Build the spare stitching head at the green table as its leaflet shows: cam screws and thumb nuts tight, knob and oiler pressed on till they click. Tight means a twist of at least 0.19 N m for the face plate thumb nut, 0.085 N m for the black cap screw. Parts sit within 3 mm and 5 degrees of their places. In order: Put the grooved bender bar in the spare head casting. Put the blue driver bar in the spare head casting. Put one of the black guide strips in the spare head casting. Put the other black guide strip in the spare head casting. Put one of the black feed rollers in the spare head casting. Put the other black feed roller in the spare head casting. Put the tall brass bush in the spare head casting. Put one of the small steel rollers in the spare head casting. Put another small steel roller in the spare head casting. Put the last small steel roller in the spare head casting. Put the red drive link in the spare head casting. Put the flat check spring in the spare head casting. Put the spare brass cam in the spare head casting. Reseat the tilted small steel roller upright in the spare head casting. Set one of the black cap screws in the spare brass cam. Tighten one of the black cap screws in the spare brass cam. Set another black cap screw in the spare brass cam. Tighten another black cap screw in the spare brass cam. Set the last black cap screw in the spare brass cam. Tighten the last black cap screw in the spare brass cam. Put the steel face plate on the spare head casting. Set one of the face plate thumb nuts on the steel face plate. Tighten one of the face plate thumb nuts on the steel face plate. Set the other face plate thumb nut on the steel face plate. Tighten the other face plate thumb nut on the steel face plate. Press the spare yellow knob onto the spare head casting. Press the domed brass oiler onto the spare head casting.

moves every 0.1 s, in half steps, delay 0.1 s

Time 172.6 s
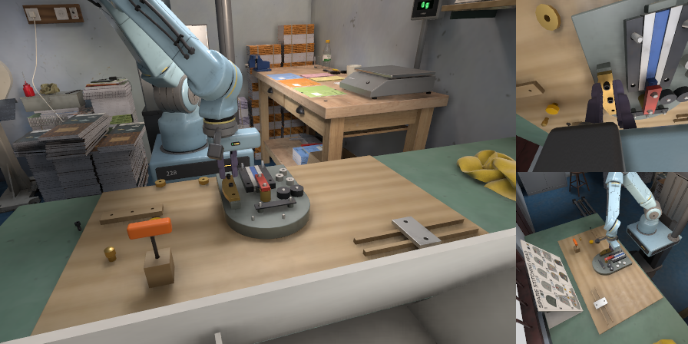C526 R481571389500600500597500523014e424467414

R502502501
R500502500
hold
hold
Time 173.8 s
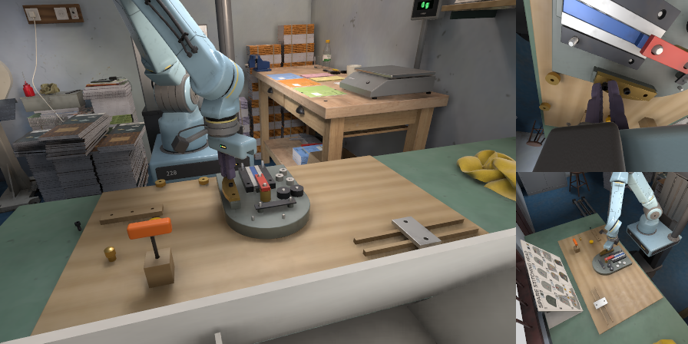C526 R481571390500600500565500424008e432462419

R504502500499610502500
R503502499501608503500
R503502499500610500500
R504502497500610500500
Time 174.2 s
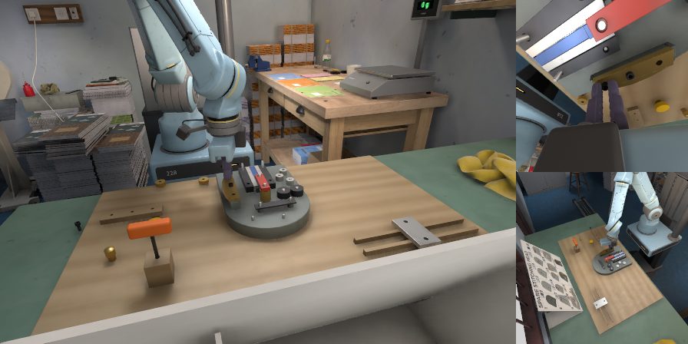C526 R482571390500600500487500401008e439459423

R504502497502608501500
R502502496502610501500
R502502496499610502500
R502502496499610502500e528496512
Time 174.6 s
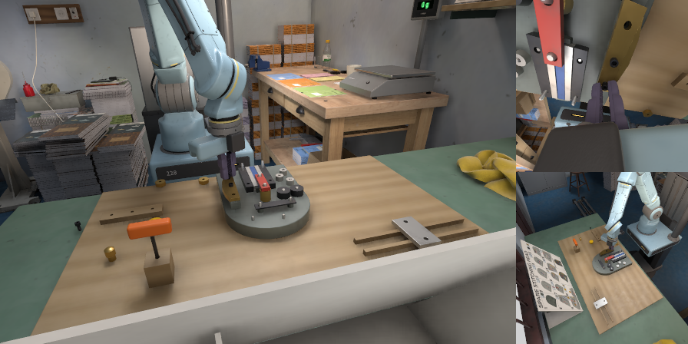C526 R483571390500600500418500443008e446457427

R500502496502610501500
R499502497502610501500
R499502497500610500500
R497502496500610500500
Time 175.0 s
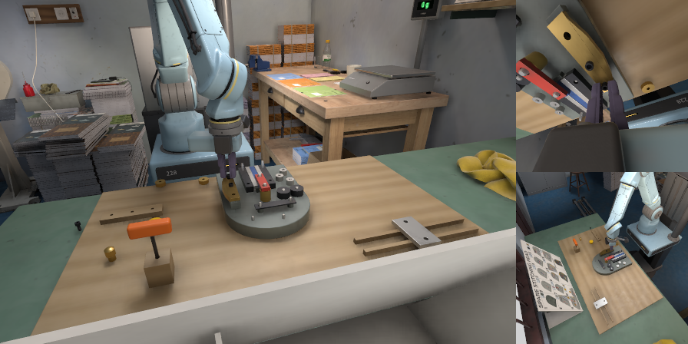C526 R483571389500600500403500522008e453457430

R496502498502608501500
R496502498502608501500
R496502498500610500500
R496502500500610500500
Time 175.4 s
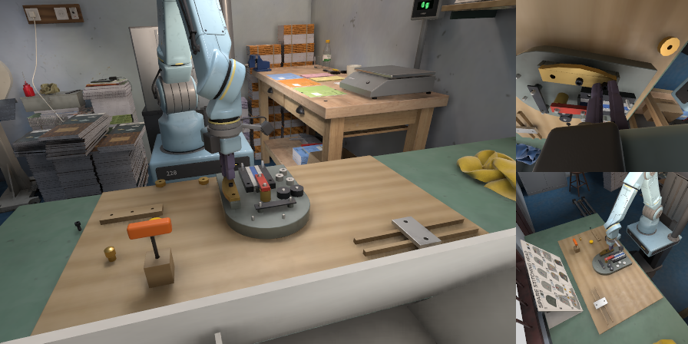C526 R483571388500600500450500587008e459456433

R496502500500610500500
R497502501500606500500
R497502501500592500500
R497502501500574500500e514502507
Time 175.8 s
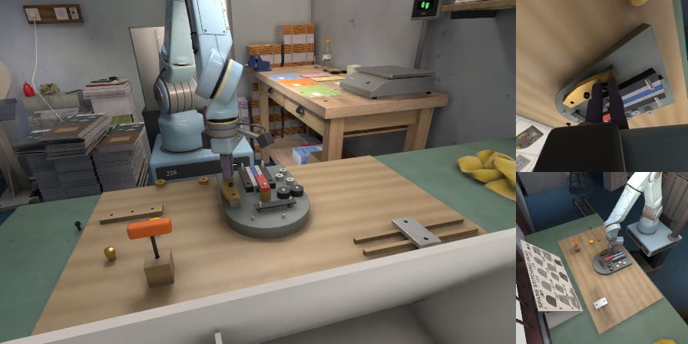C526 R482571388500600500529500596008e466457436

R499502502500542500500
R500502500500514500500
hold
hold
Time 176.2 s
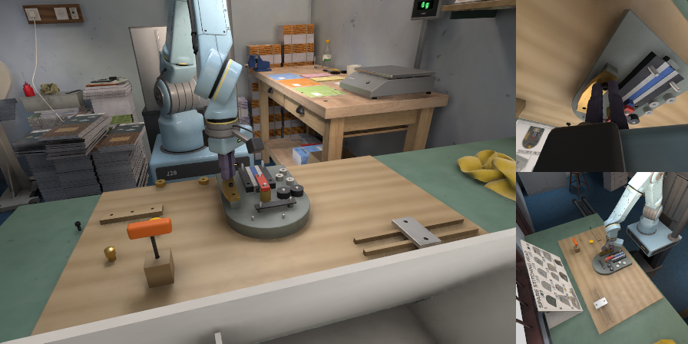C526 R482571388500600500554500584008e468457437

R500502500500498500510
R502502501500498500506
hold
R502500501
R500498500500486500500
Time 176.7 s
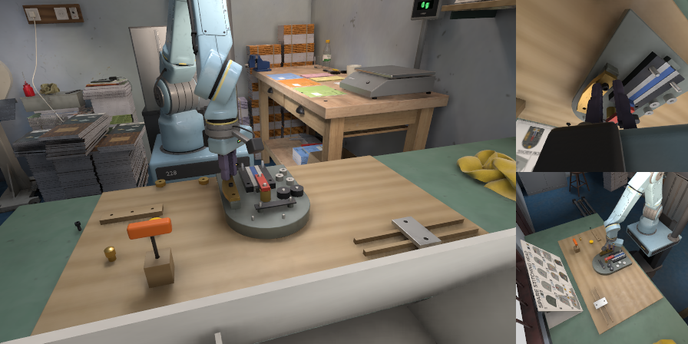C526 R482572388500600500554500584014e469457437

R500496496500458500500
R501496494502428501500
R504498497502404501500
R507500499501388498500
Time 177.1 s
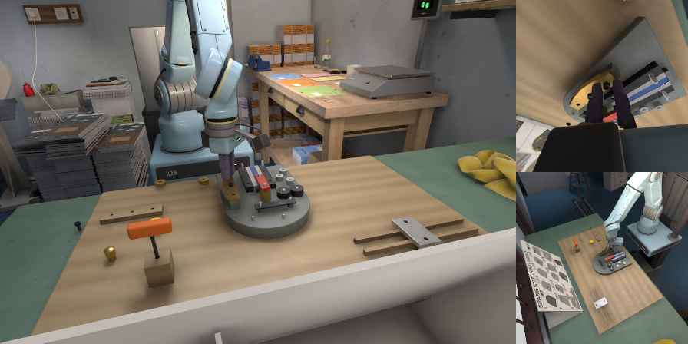C526 R482571388499600500526500596014e466457436

R506500501501384498500
R505500503500382500500
R506500505500384500500
R506500505500384500500
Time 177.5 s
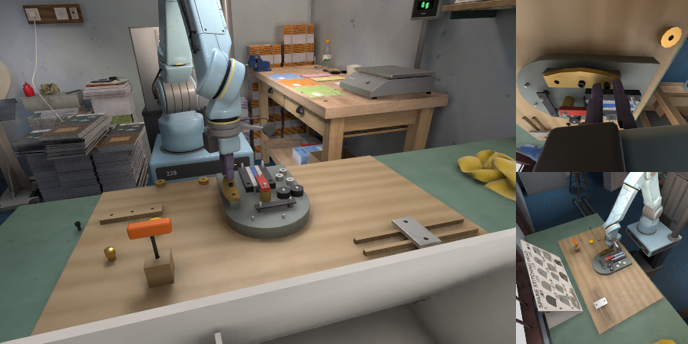C526 R483571388500600500444500583014e460456433

R504500506500384500500
R501500507500382500500
R499500506500382500500e462504481
R499502506500384500500
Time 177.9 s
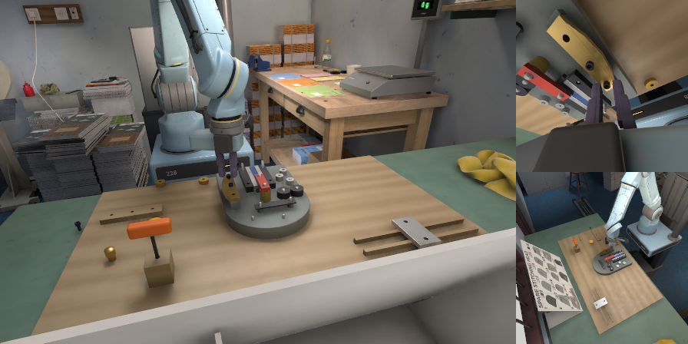C526 R484571389500600500400500508014e454456430

R497500505500384500500
R496500507500384500500
R496500504500384500500
R494500504500382500500
